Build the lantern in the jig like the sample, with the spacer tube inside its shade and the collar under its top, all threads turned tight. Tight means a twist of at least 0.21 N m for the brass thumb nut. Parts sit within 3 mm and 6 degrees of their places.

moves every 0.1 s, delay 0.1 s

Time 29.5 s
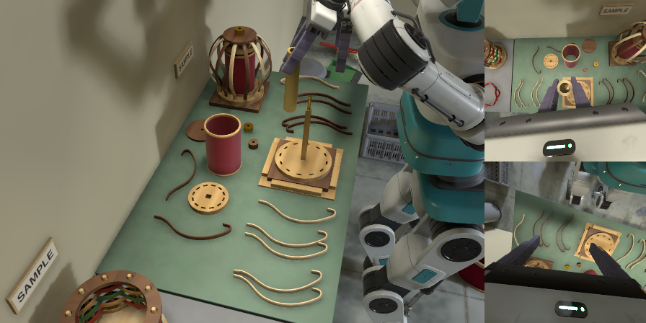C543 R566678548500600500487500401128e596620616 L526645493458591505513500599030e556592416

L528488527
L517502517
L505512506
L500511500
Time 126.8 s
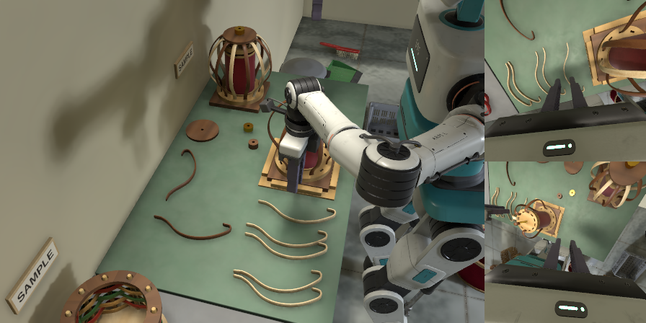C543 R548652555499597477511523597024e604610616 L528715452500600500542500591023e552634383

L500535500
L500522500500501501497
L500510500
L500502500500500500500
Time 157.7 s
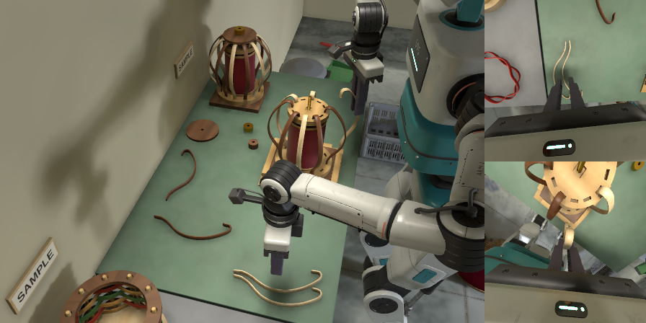C543 R574696509506600501476500597011e575593575 L515723400501600502519498598017e578642361

L500514500498502501500
L501505500
Le500497499
L500500500
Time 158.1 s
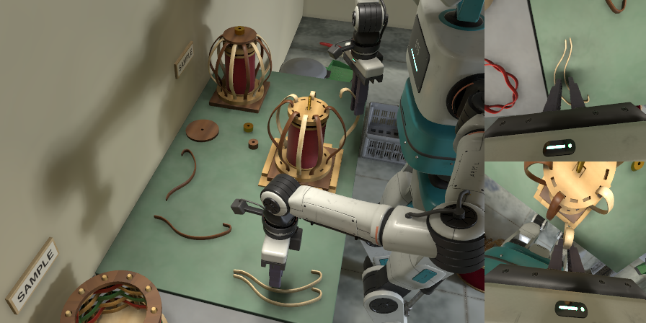C543 R574696509506600501476500597011e574593575 L515728400500600500522500597017e577642361

hold
hold
hold
R492501498 L500509500
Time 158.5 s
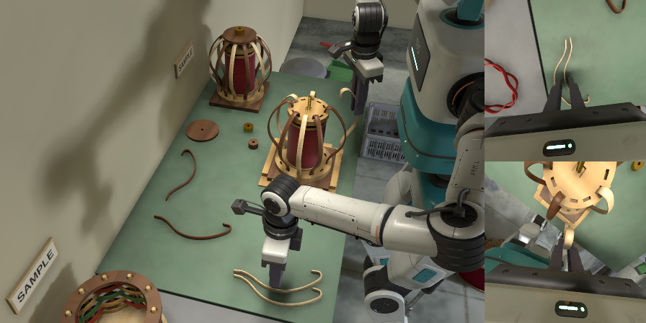C543 R574696509506600501476500597011e574593574 L515728400500600500522500598017e577642362

R484503496 L500518499
R481505496 L500521499
R482504496 L500518499
R485504497 L501515500
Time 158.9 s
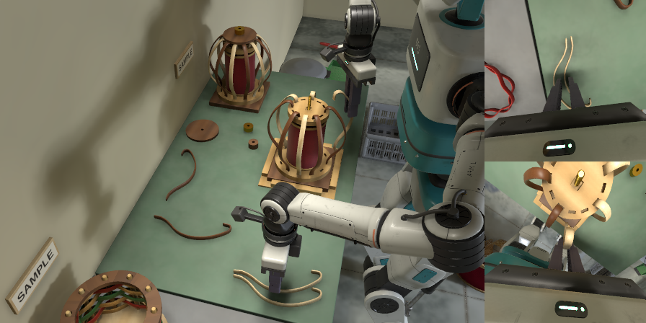C543 R567698508506600502476500597011e571596573 L515736400500600500522500598017e575644362

R489505498 L500511500
R494506499 L500507500
R499506499 L500502500
R500507499
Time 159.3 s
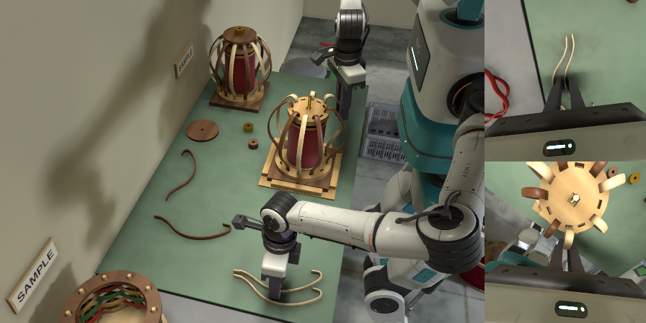C543 R564700507506600501475500597011e569597572 L515740400500600500522500598017e575645363

R500508500
R500509501
R500508500
R500505500
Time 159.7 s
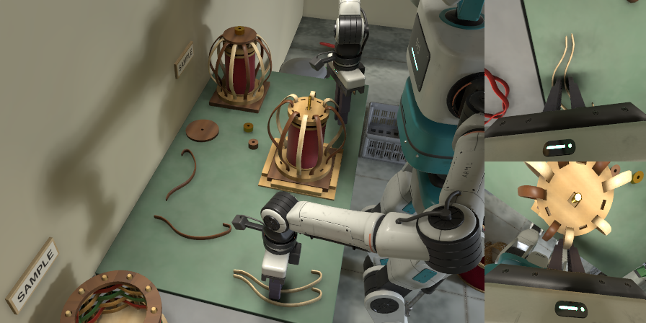C543 R564703507506600501476500597011e568599571 L515740400500600500522500598017e575645363

hold
hold
R500502500500500500517 L500500500500500500482
hold
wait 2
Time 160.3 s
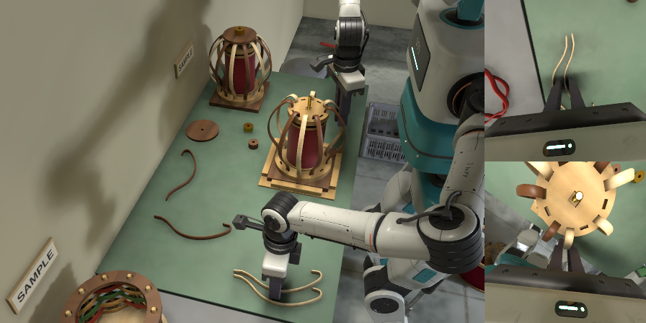C543 R564703507506600502476500597011e568599571 L516739400500600500522500598017e575645363

hold
hold
R500499500 L500498500
R501491501 L500486500
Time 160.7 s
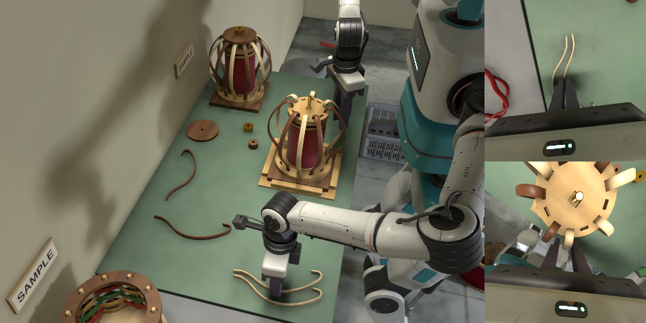C543 R564704507506600502476500597028e568599570 L516739400500600500522500598004e575645363

R502482501500500500503 L499471500501499500500
R503477500 L500458501504493498500
R502474500499500500500 L501449502507485497500
R501470500498501500500 L501446504509480496500
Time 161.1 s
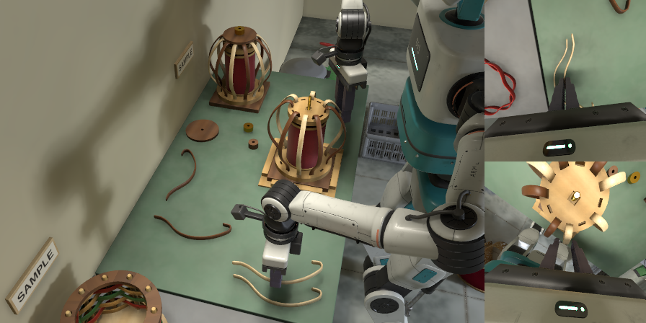C543 R565694507505600501476500597031e572595574 L515722400501600506511494599004e579642360

R501467500498501500505 L502446507510478495500
R501466499497502500500 L504447514511477494500
R498466498494503500500 L507451522511477493500e503490500
R495467498492504500500 L510458532510478492500e500489501
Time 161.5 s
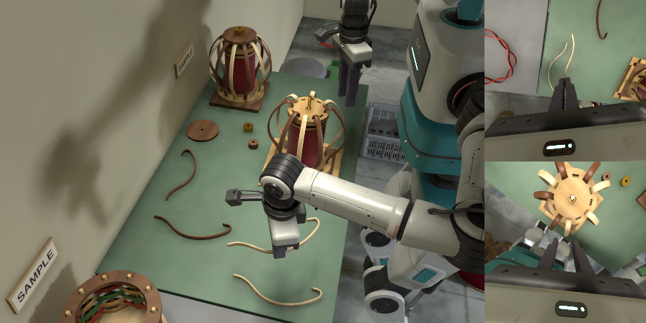C543 R565681507505600496478505597036e578592581 L517701405504598521480481596004e582638359

R493468498490505499503 L513464541509480491500
R487469496487506499500e513506524 L515470547508482490500
R482470495484507499500e512510526 L516474549508484491500
R479471495482508499500e510514527 L516476549508484491500
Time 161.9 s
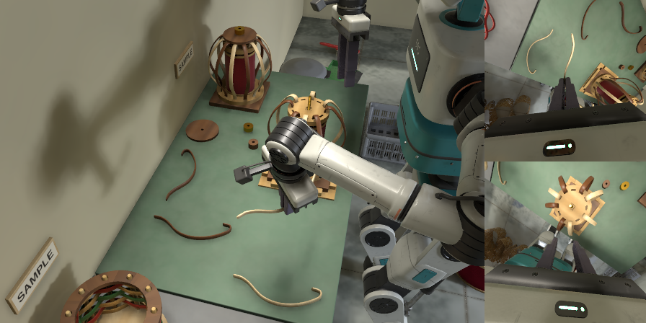C543 R559666505504597475488525596039e584595592 L524685426509593536447474581004e580635361

R478472495482508499500 L516475549508484491500
R478473495482508499500 L515475550508484491500
R478473495481508498500 L515476549508484491500
R479474495482508498500 L515475549508484491500
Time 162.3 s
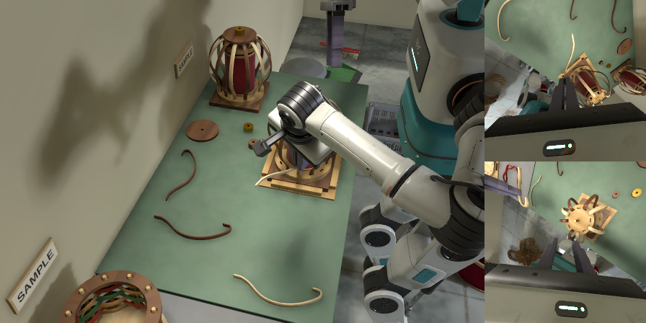C543 R550653503502586449500551586039e587603602 L531674447511587548426475562004e576632363

R481477496485507499500 L515475550508483491500
R485482497488506500500 L514477551508483490500e489489509
R488485498490505500500 L513479551509483488500e489487510
R491489499492503499500 L511483551509483487500
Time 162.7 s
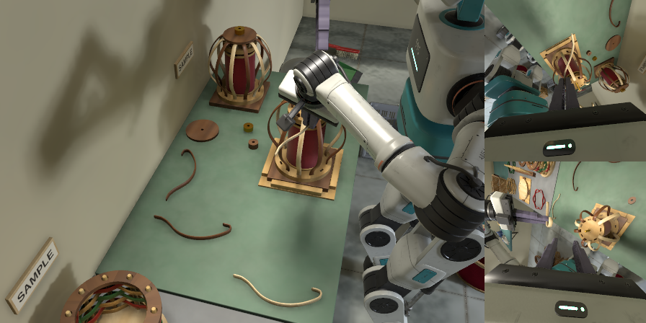C543 R543645502497575434507566575039e589608606 L537665467510580559411480542004e571627367

R493494498495502500500 L508487549509483487500
R495505490 L505492537507487490500
R498515483499500500500 L503495523505492493500
R498522478 L500498510503496496500
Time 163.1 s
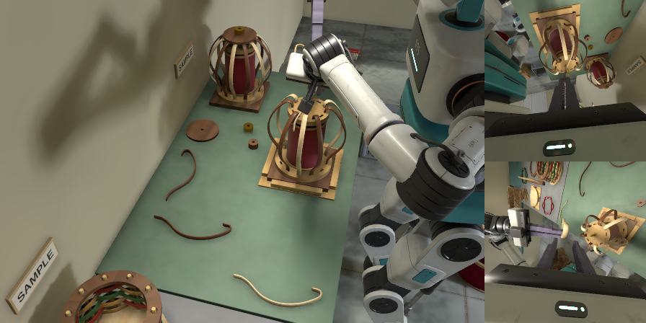C543 R540645499496571430509571570039e587609606 L540660485509572569402493521004e565624372

R497523477e487497488 L499500503
R498519481
R499513487
R499507494
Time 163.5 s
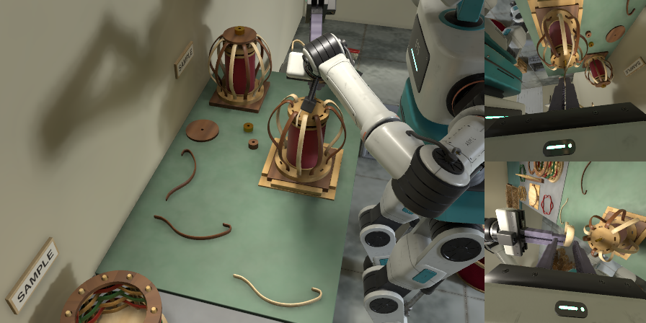C543 R539654490496571429509571570039e582609601 L540659487509571570402495518004e565624372

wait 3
R500500500
hold
hold
R500500500500500500461
hold
hold
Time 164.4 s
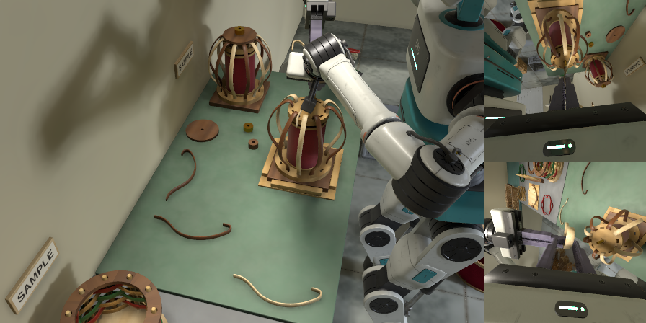C543 R539655489496571429509571570033e582609601 L540659487509571570402495518004e565624372

hold
hold
hold
L500500500500500500520
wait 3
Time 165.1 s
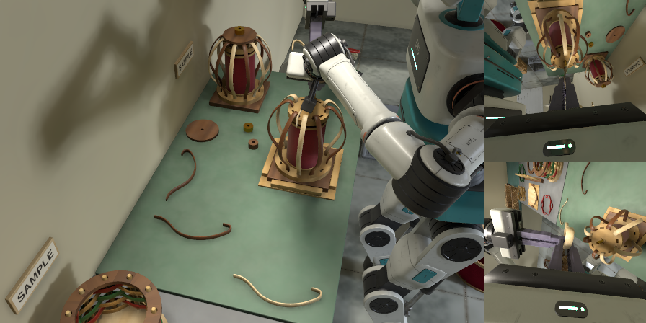C543 R539655490496571429509571570011e581609601 L540659487509571570402495518004e565624372

hold
hold
L500495495
L499486486
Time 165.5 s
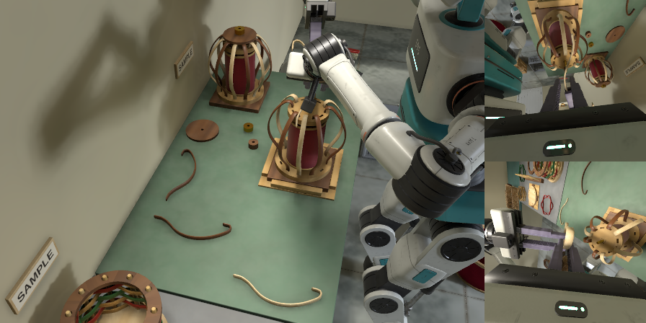C543 R539655489496571429509571570011e582609601 L540659486510571570402495518024e566624372

R500499501501498502500 L495485473499497499500
R499498502503494505500 L490494460495492497500
R497497504506487510500 L486507454492488495500e521505485
R496496506509481514500 L484520453490485494500e521506486
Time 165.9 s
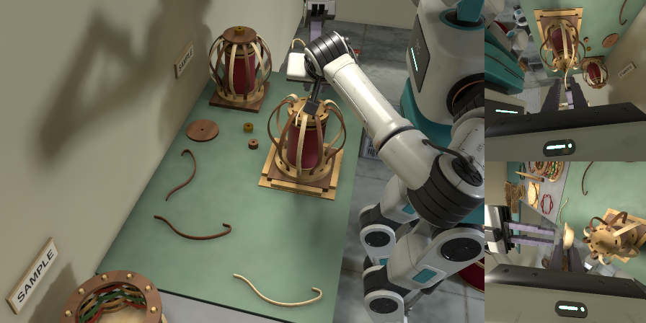C543 R539654490497572431500569573011e580609600 L537655473506574567401498510024e573626366

R494494508511476518500 L483528454489483494500e518509488
R492492509513470522500 L483530454489483493500e515509490
R491493510514466524500 L484531453489483493500
R489494510514464522500 L484530453488483494500
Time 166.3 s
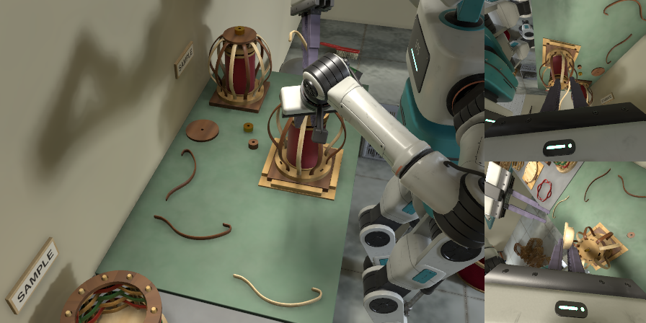C543 R536651494499583445452548573011e576606593 L530667452498583556402508485024e581630361

R487494509514463520500 L485529454488483494500
R486494508514462519500 L485529454488482493500
R485494506514461518500e489493473 L485530453489482493497
R484494504513460515500e489493470 L485529453489483494500
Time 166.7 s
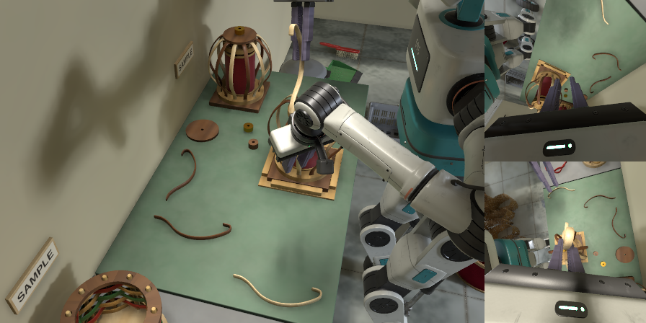C543 R530649498499593463409514539011e570604582 L523680432495592539410513457024e584634359

R484493502513459513500 L485529453488483494500
R484493500513458512500 L485529453488483493500
R484494498513458510500 L486531455489483494500e496499502
R484495496512457508500 L488534458489483494500
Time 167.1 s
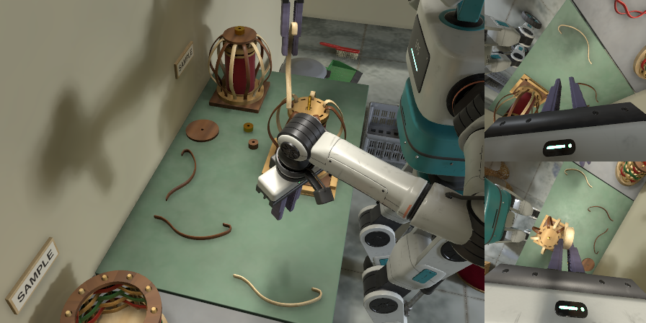C543 R523646499498598481403494478011e565602567 L516693411496597522426513434021e583635359

R485496495511456506500 L489538463489484495500
R486497494511456505500 L491544470490485497500
R487499495509456504500 L494548479492487498500
R489502496506456503500 L497549487493490499500
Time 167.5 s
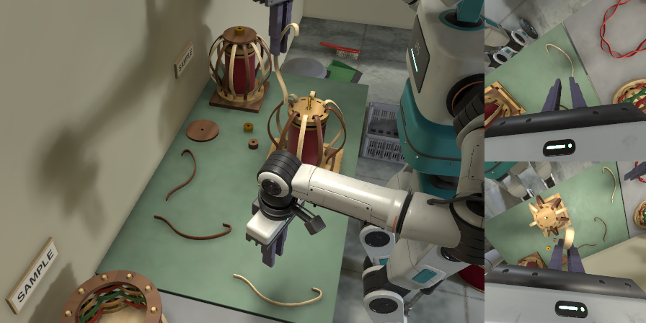C543 R517644496497600497438496422011e562603552 L512711396500600507445506417021e579637361

R491507498504457502500 L499542493495492500500
R492510499502459502500 L499529498497495501500
R493520498501466501500e495509504 L500516500498497501500
R493536497501476500500 L500506501
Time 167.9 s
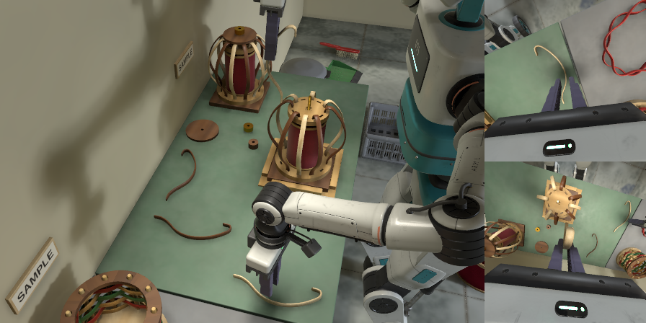C543 R513647495495600500496499400011e560607551 L511728393500600500454501411021e576639362

R493548496500483500500
R493552495500487500500
R494552496500490500500
R494552497500494500500
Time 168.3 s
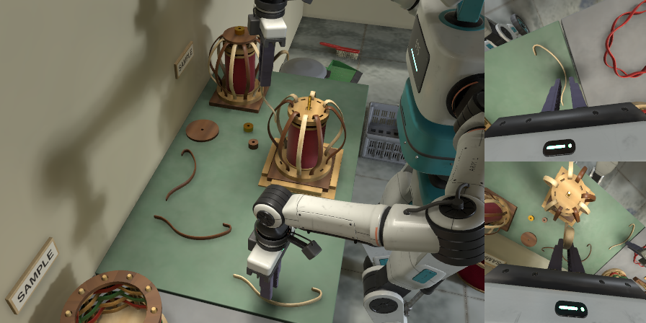C543 R510668494496600500521500402011e556618554 L511728394500600500455500411021e576639362

R494552498
R495549498
R496540499499500501500
R497527499
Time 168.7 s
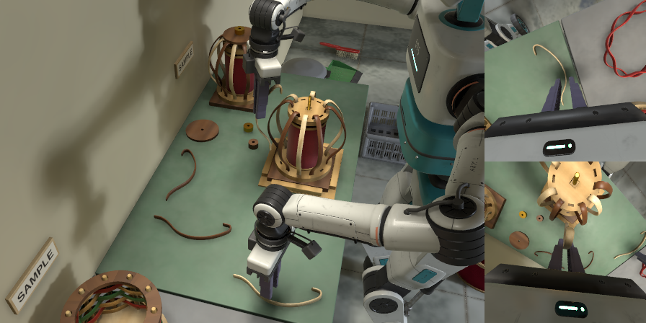C543 R507691493496600499524500403011e553628555 L511728394500600500454500411021e576639362

R499515499
hold
hold
hold
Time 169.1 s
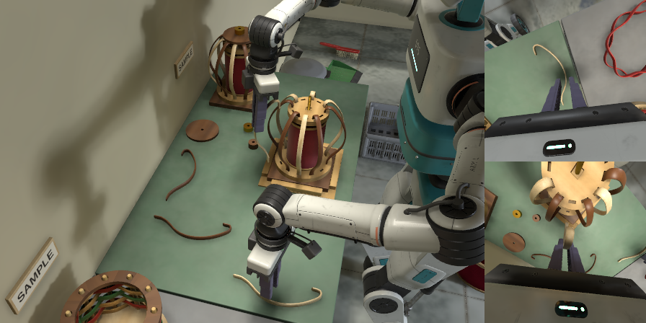C543 R507696492495600499524500403011e553630555 L511728394500600500454500411021e576639362

hold
hold
R507501503 L501510499
R515503505 L501519498
R518504506 L502520498e495501503
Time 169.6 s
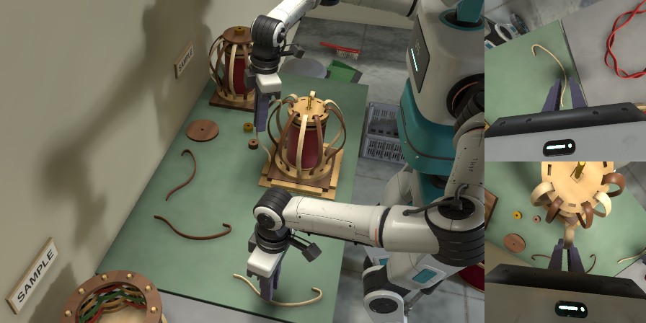C543 R510697493495600499524500403011e553630559 L512732393500600500454500411021e576640362

R517504505 L501518499
R514504503 L500514499
R509504502 L501512499
R505505501 L500507500
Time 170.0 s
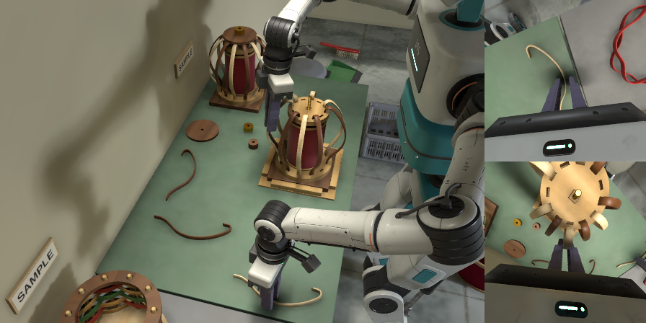C543 R516698495495600499524500403011e554630563 L512739393500600500455500411021e574641363

R501507501
R500508500
R500508500
R500508500
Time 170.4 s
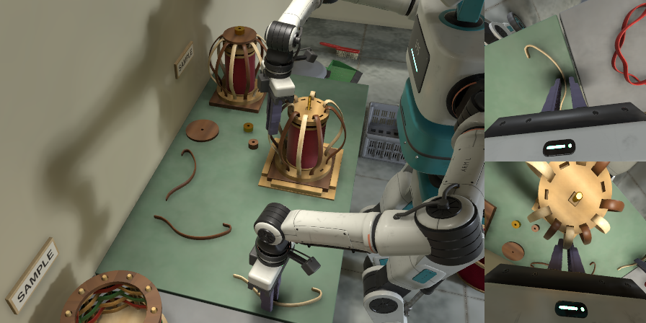C543 R516702495495600499524500403011e553632563 L512740393500600500454500411021e574641363

R500508500
R500505500
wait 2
R500501500500500500517 L500500500500500500479
hold
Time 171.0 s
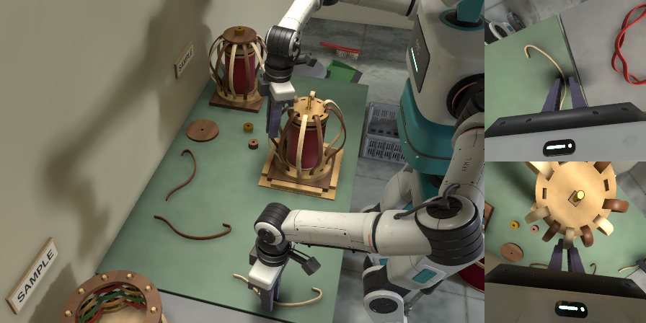C543 R516704495495600499524500403011e553633563 L512740393500600500454500411021e574641363

hold
hold
hold
hold
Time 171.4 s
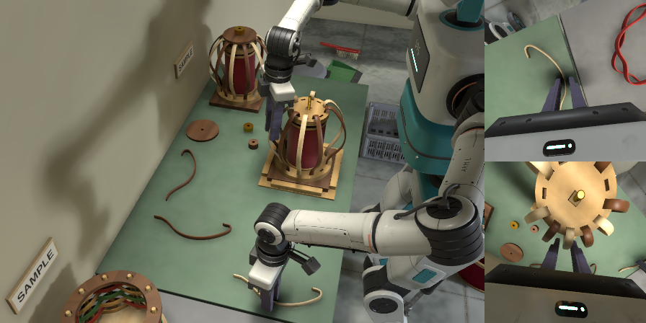C543 R516704495495600499524500403028e553633563 L512740393500600500454500411021e574641363

hold
hold
hold
hold
R499493500e501493500 L500494500
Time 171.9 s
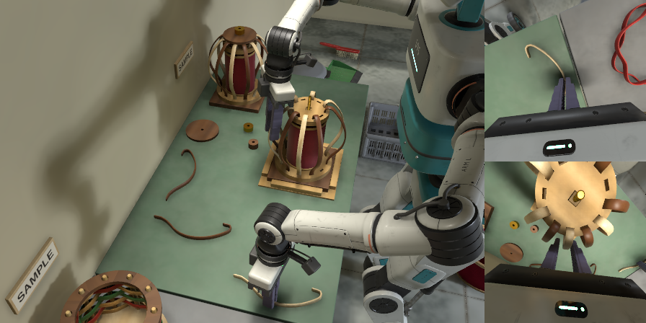C543 R516704495495600499524500403028e553633563 L512739393500600500454500411004e574641363

R498481500 L500483500
R497467499499502500505 L500471500501497499500
R497456498498506499500 L501463501504491498500
R497451498497514499509 L501457502506486497500
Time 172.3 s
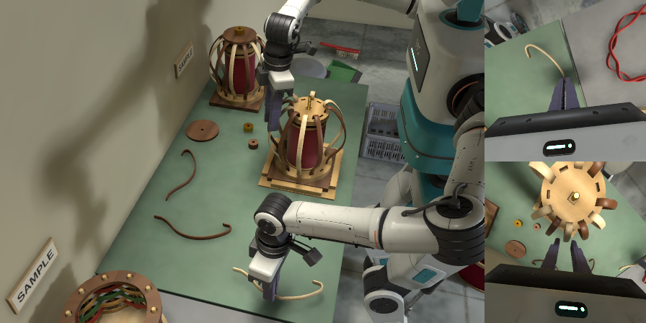C543 R515691495495600497520498402028e554626563 L512728393501600503460503408004e577639362

R500452498494525498500 L501455503507483496500
R503458499491534497500 L501455505508481496500
R506466501490539495500 L503456509508479496500
R509475502490541492500 L505458514508479495500
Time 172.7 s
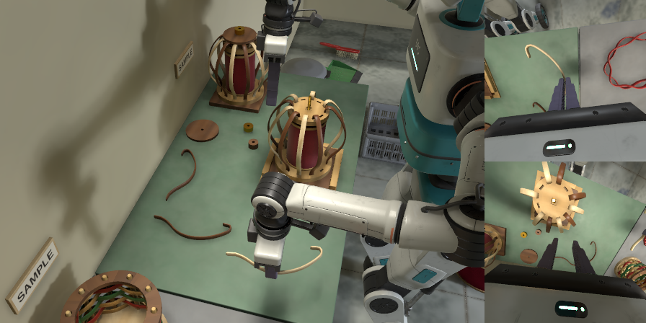C543 R516672495496599487473487405037e557618566 L513708395503599515488515402004e581637360

R511482503489542491500e509491522 L506461521509480493500
R512486504489542490503 L508465527508481493500
R513486504489542490500 L511469533507482493500e500492501
R513486503490542489500 L513474537507483492500e498491502
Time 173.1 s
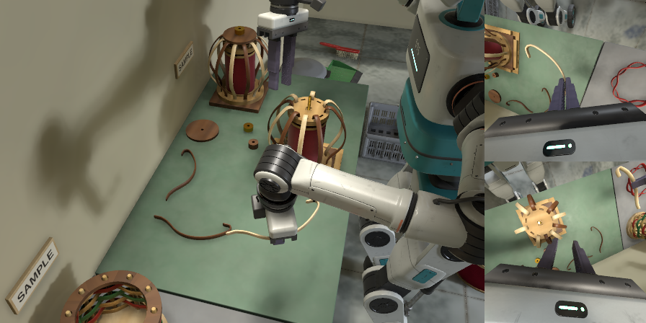C543 R521665496497596473420481443037e562615577 L516692407506596528519526405004e582634360

R513486503490541486500 L514479540506485492500
R512487504490540484500 L514482541506486492500
R512486504489539482500 L514481542506486492500
R513486504489539481500 L514481542506486492500
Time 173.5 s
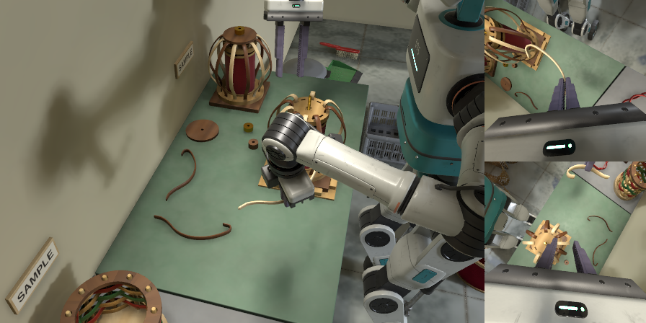C543 R527659497498591459400499502040e567614587 L523683425510592538543530415004e580631361

R512486504490539481500e517494522 L514481542506486493500
R512486504490538480500e519493521 L514481541506486493500
R513485503490537478500 L514481541506486492500
R513485504490536476500 L513481542506486492500
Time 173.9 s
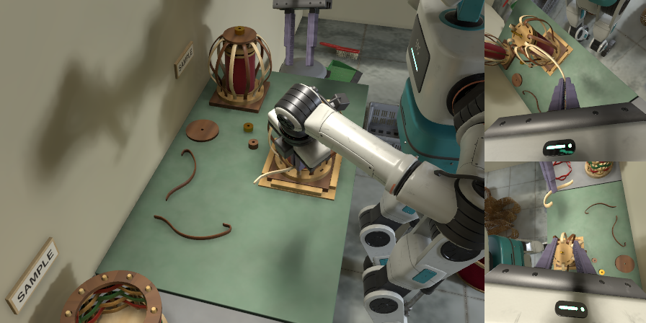C543 R533652499497584447422531554040e575612596 L529675443511587547563531429004e578629363

R512486504490535474500 L513481542506486492500e495489505
R512486504490533474500 L513482542506486492500
R511486504490531475500 L512483542506486492500
R509488504491527478500 L511484542507486491500
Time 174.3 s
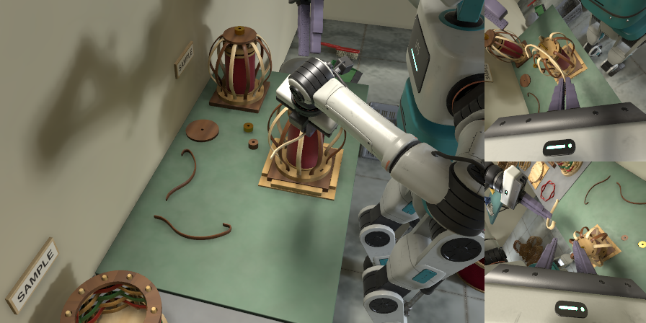C543 R538646501498576435474562574040e583611604 L535667461510582557580527447004e575624365

R508490503493522482500 L511485542507485490500
R506493502495516487500 L509487541507485489500
R503496501497510491500e508496504 L507490539507486488500e490489511
R501503496499505495500 L505494532506489490500
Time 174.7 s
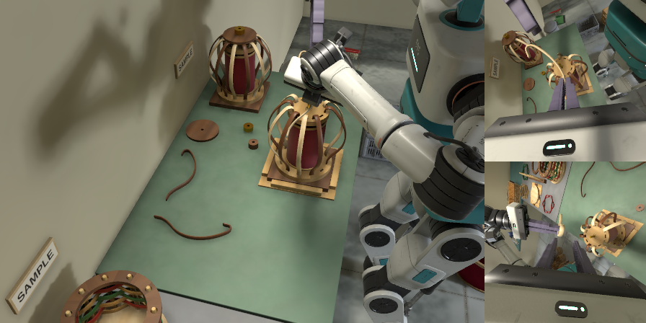C543 R541643502496571429509571570040e588611608 L540661481510573567594515470004e570620370

R499511488 L503496521504492493500
R498519480 L501498511503495496500
R497523476 L500499504
R497522479 L500500501
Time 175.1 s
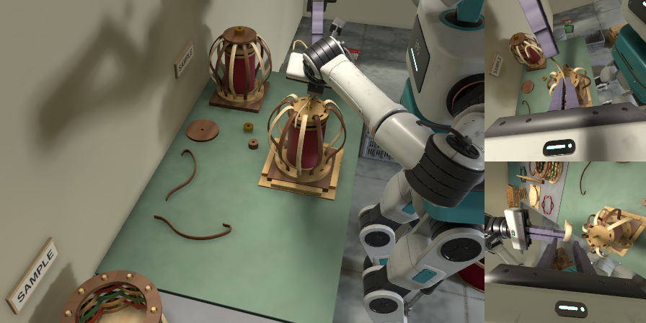C543 R540650494496571430509570570040e584611604 L540660486509571570597511477004e568618372

R498517484
R499510491
hold
hold
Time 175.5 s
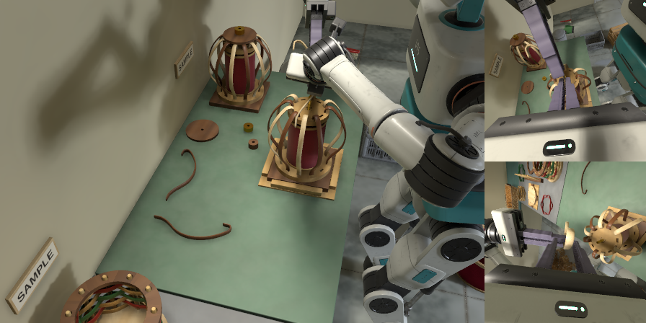C543 R539655490496571430509570570040e581611601 L540660486509570570597511476004e568618372

R499500500
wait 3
R500500500500500500460
hold
hold
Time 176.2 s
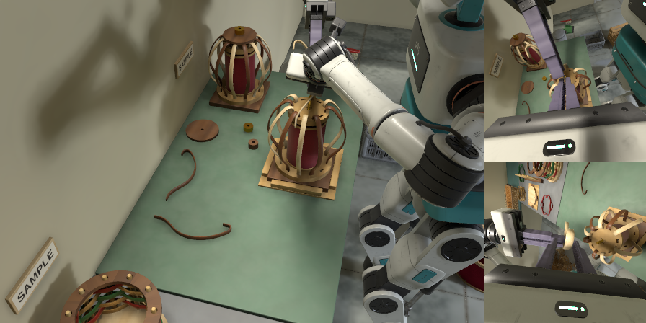C543 R539655489496571430509571570030e580611601 L540660486509570570597511476004e568618372

hold
hold
hold
L500500500500500500519
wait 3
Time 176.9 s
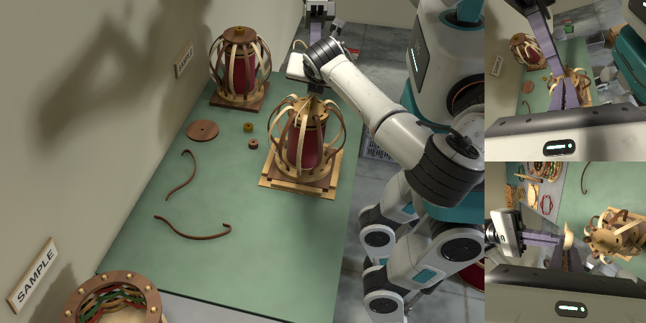C543 R539655490496571430509570570011e580611601 L540660486509571570597511476004e568618372

hold
hold
L500495495
L498486486
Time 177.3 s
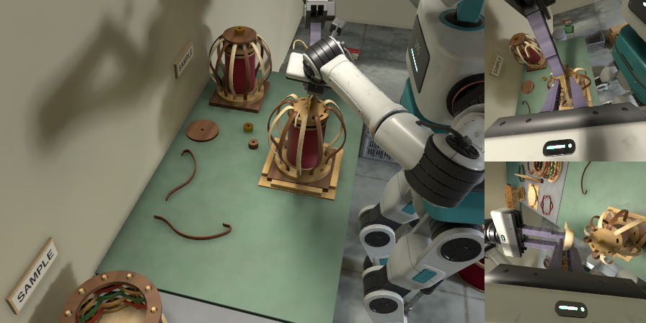C543 R539655490496571429509571570011e580611601 L540660485509571570597511476023e569618371

R503498499502502499500 L491486477498497498500
R506494497507504497500 L480495471495492496500
R511488494514507493500 L469508470493487495500
R516483490521510490500 L463521473491484493500
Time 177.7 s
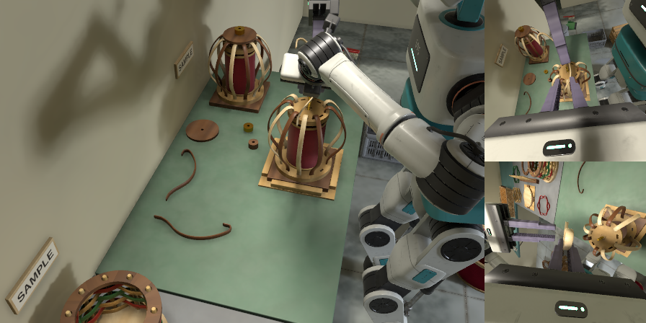C543 R542652488496578438517562576011e581603596 L532657474505574567599505487023e572619369

R523481488526515487500 L461529476490483492500
R529483488530520486500 L461531477489482493500
R532492489530522487500 L461531477489482493500e489492511
R532504490527523490500 L461531477490482494500
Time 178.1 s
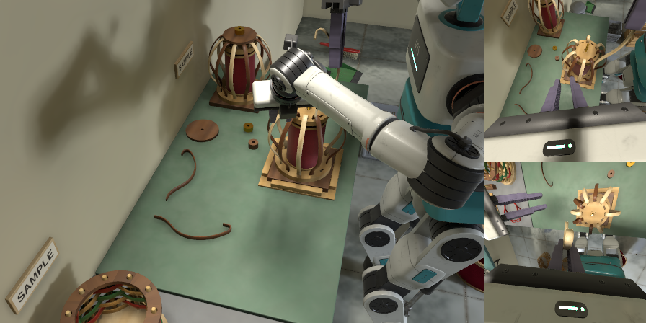C543 R553646483502597476549520585011e584582567 L515670463498584555599493514023e568618373

R525521491520520493500e511483449 L460531478491481495497
R516538492510514496500 L460531478491480496500
R509548494503509498500 L459530478492480497500
R505552495500507499500 L460530478492480498500
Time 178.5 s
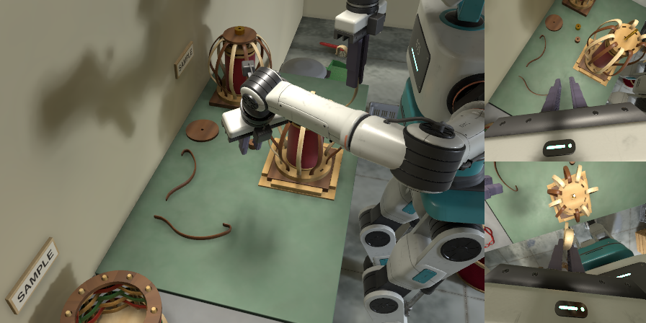C543 R562660480506600495568500573011e585579551 L497684454491590542590490543020e561617378

R504552493500504500500 L460530478492479498500
R505552493500502501500 L461530478493480498500
R505550494 L463533480493481499500
R505548495 L465536483494482500500
